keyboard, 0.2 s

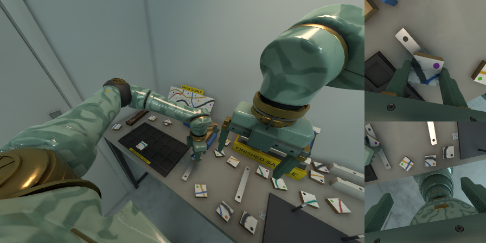R 149 240 164, 0 100 0, 81 0 -58, 110. L 65 482 346, 1 100 0, 12 0 -99, 45. Base. Head 36 39. Camera 548, 0 63 78, 100 0 0

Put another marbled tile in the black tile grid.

L> a50 r1 w22 e13 x10
